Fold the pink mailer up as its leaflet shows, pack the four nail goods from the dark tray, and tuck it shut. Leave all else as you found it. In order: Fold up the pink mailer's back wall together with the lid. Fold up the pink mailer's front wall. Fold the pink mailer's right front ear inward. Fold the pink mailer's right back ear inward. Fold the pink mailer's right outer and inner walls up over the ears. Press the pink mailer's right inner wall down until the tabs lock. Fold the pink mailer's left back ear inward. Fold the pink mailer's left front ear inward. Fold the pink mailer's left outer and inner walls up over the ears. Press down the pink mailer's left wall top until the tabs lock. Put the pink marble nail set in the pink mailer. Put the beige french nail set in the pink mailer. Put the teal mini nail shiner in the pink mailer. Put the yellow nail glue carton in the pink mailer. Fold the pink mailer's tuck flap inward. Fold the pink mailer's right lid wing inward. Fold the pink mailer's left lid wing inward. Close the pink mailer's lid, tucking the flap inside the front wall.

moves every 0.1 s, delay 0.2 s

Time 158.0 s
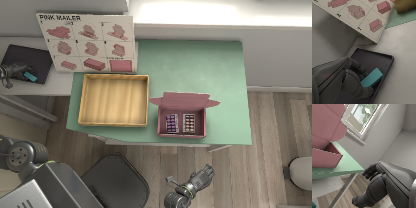C574 R547746247529589536580457542054t513506604i517573605m504574606r489574602l477574592e512733147 L336759366500600500444500417024t512482605i520446606m505446605r492466556l482468550e322684282

L502486499500501500500t501484496i499505498m500504497r500500498l500499499
L510465496501506500500t502477494i499509497m500508496r500500497l501500498
L518447492501511501500t502478494i499510497m499509496l501500498
L517452491501511501500i498511497m499510496r500500498l501500498
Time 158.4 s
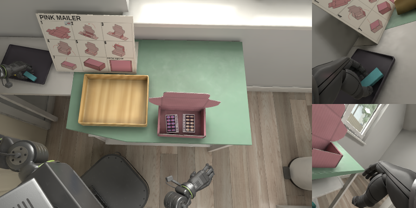C574 R547746247529589536580457542054t513506604i517573605m504574606r489574602l477574592e512733147 L337756366500600500443500418020t513478604i520446605m506446605r492466554l482467549e322682281

L512468494i498511496r500500498l500500498
Lm500510496r500500498
Lm500509496r500500498l500500498
L500499499
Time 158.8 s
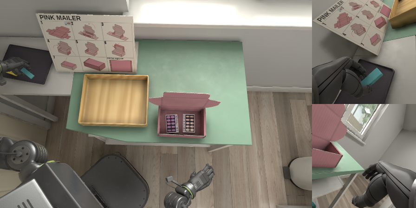C574 R548746247529589536580457542054t513506604i517573605m504574606r489574602l477574592e512733147 L341744365499600501436500423017t513477604i519448605m505448604r492466552l482467546e321677278

Li499509497r500500498l500499498
hold
hold
L524485502500505500500r500499498l500499499
L548472504500510500500
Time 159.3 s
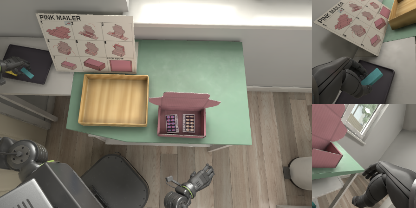C574 R547746247529589536580457542054t513506604i517573605m504574606r489574602l477574592e512733147 L341744364499600501435500424017t513477604i520448605m505448604r492467549l482466544e321678278

L571468504500515501500
L583474500501517501500
L588484494501517501500t501481493r499499499
L590491488501516500500
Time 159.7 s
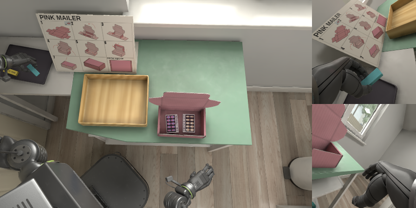C574 R547746247529589536580457542054t513506604i517573605m504574606r489574602l477574592e512733147 L358736366498600501426499432017t513477604i520448605m505448604r492466548l482465543e323673282

L589495482501515500500
L589497477501515500500
L589498473501515500500
L588499471501515499500
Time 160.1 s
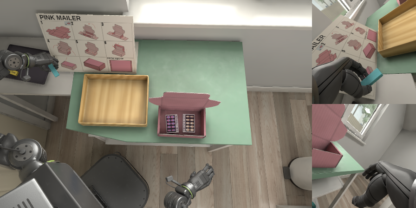C574 R547746247529589536580457542054t513506604i517573605m504574606r489574602l477574592e512733147 L386734361497600502416499445017t512477604i520448605m505448604r491465547l482465543e326670290

L587499469501515499500
L586499467501515499500
L585500464501515499500
L584500461501515500500
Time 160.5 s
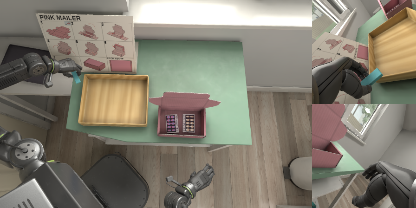C574 R548746247529589536580457542054t513506604i517573605m504574606r489574602l477574592e512733147 L413734352498600504409499460016t512477604i520448605m505448604r491465547l482465543e333671302

L582500458501515499500
L580500456501515499500
L578501453501515499500
L577501450501515499500e562532543
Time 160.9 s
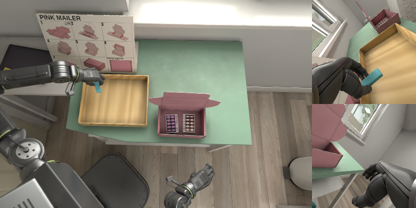C574 R548746247529589536580457542054t513506604i517573605m504574606r489574602l477574592e512733147 L438734340498600505403499475016t512477604i520448605m505448604r491465547l482465543e345679316

L574502446501514500500
L571502442501512499500
L567502437501511500500
L565503435501510499500
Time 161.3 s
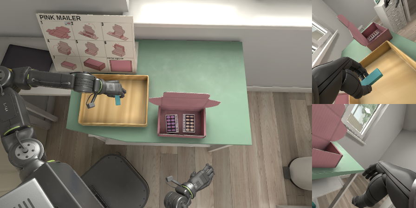C574 R548746247529589536580457542054t513506604i517573605m504574606r489574602l477574592e512733147 L462735324499600506401499490016t512477604i520448605m505448604r491465547l482465543e365689329

L568503443501509499500
L574503456501508499500e590520506
L582502472501507499500
L587502484
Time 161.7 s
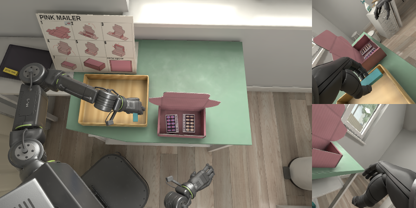C574 R548746247529589536580457542054t513506604i517573605m504574606r489574602l477574592e512733147 L483736306499600507400499500016t512477604i520448605m505448604r491465547l482465543e391698334

L589502492500503499500t503481494r500499500
L590504496500502499500
L590508499
L587516500
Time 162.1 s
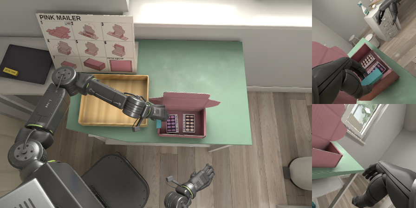C574 R548746247529589536580457542054t513506604i517573605m504574606r489574602l477574592e512733147 L510737301499600506400499505017t512477604i520448605m505448604r491464547l482465543e419700330

L574532501
L558547501e547514464
L535549502
L517541502
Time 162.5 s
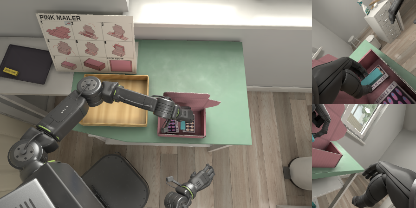C574 R548746247529589536580457542054t513506604i517573605m504574606r489574602l477574592e512733147 L535745300499600506400498506017t513477604i520448605m505448604r491464547l482465543e440702318

L505528503
L500518503
L499510502
hold
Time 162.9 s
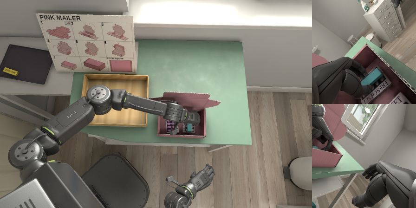C574 R548746247529589536580457542054t513506604i517573605m504574606r489574602l477574592e512733147 L540756301500600507400499505017t513477604i520448605m505448604r491464547l482465543e443706314

hold
hold
L498501501t501490498i500505499m499504498
Lt500499500i500500501m500501500
Lt500501500i500499500m500499500
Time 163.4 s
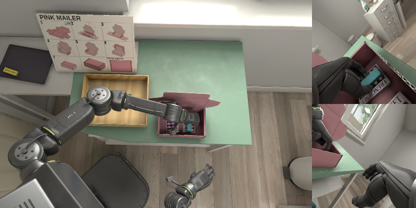C574 R548746247529589536580457542054t513506604i517573605m504574606r489574602l477574592e512733147 L540757301500600507400500505017t513477604i520448605m505448604r491464547l482465543e443707314

Lt500501500i500498500m500498500
Lt500500499i500497500m500498500
Lt501501500i500496500m500497500
Lt501507500i500489500m500491500r500500501l500500501
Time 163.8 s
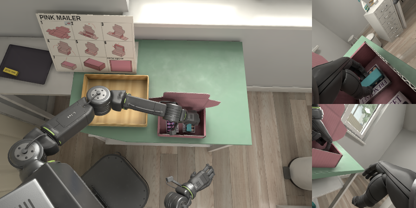C574 R548746247529589536580457542054t513506604i517573605m504574606r489574602l477574592e512733147 L540757301500600507400500505022t512481604i520447605m505446605r491464547l482465543e443707314

Lt501507500i500487500m500491500r500503503l500501504
Lt501508500i500487500r500502505
Li500490500r500501503l500501502
Lt500504500i500493501r500500502l500500501
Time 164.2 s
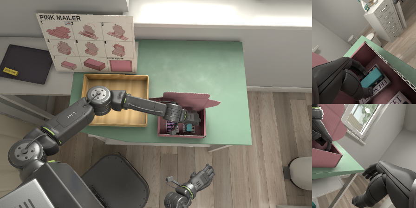C574 R548746247529589536580457542054t513506604i517573605m504574606r489574602l477574592e512733147 L540757301500600507400500505036t513486604i520438604m505437605r491466549l482466545e443707314

Li500501501r500500502l500500501
Lt500502501i500505501
Lt500499500i500502500r500500503l501501503
Lt500497500i500501500m500501500
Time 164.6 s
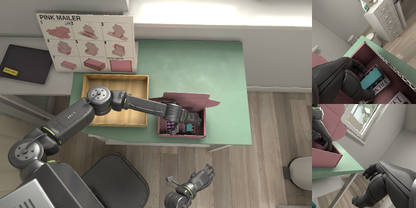C574 R548746247529589536580457542054t513506604i517573605m504574606r489574602l477574592e512733147 L540757301500600507400500505042t513488604i520431605m505436605r491466553l481466547e443707314

Lt501489499i500504499m500505499r500500501l501500501
Lt501481497i499508499m500508498r500500498l501500498
L492488501t501486498i500505500m500504499r500500498l500500498
L479466501t500507502i500492502m500489502r500500499l500500499
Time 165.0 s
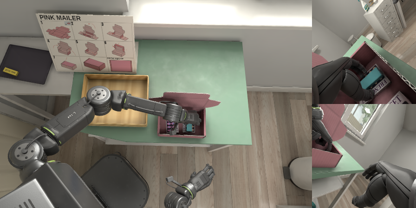C574 R548746247529589536580457542054t513506604i517573605m504574606r489574602l477574592e512733147 L540757301500600507400500505035t513484604i520435605m505439604r492466555l482467550e443707314

L460448501t499529502i501477501m500475502r500500502l500500501
L440445499t499534500i500475499m500472501r500500502
L424455499500499500500i500484497
L414468499l500500501e430487535
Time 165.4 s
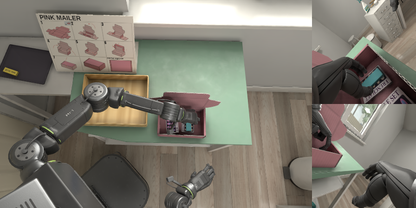C574 R548746247529589536580457542054t513506604i517573605m504574606r489574602l477574592e512733147 L534747301501600507400500505058t513493606i520421607m505424606r492466554l482467549e435703321

L409480499
L406487500
L406492505499495502500
L409493515499488502500
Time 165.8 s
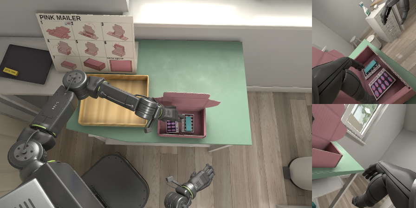C574 R548746247529589536580457542054t513506604i517573605m504574606r489574602l477574592e512733146 L508737301502600508400501504081t512510603i520413605m505411606r492466555l482467550e413700331

L415495529499481502500
L422495545499476501500
L428496556499473501500
L429496561499471501500
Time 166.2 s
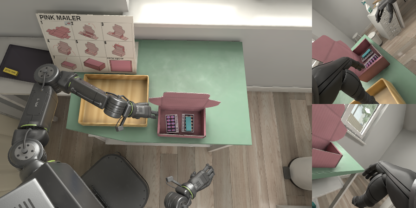C574 R548746247529589536580457542054t513506604i517573605m504574606r489574602l477574592e512733147 L481735307501600507400501492081t512511603i520413605m505410606r492466555l482467550e386697333

L428497560499468501500
L425497557499464501500
L422497553499461500500
L420496550500459500500
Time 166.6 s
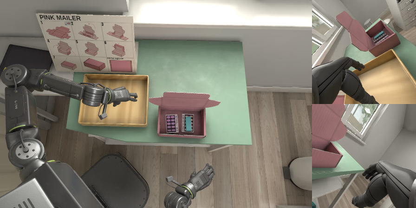C574 R548746247529589536580457542054t513506604i517573605m504574606r489574602l477574592e512733147 L460735325498600505408501461081t512511603i520413605m505410606r492466555l482467550e362689327

L418496547500458500500
L416497544500457500500e453470459
L414498540500457500500
L413498536500456500500
